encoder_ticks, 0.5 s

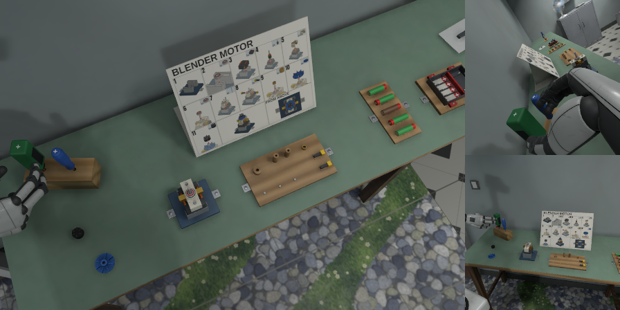R joints -49 59 60 144 -105 48, 738 365 1001, 90 -14 -42, -16 -99 -2, 58, tips 21 26 177, 33 108 179, 9 101 177, -14 57 93, -30 56 84. Torso joints 527. Base. Camera 302 -98 1928, 39 -7 -92, -17 -99 0
1489,2724,2726,3691,857,2593,58,21,26,177,33,108,179,9,101,177,-14,57,93,-30,56,84,527,0,0,2048

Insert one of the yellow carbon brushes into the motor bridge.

1489,2724,2726,3691,857,2593,100,22,-16,176,22,148,176,9,63,109,-14,57,93,-30,56,84,527,0,0,2048
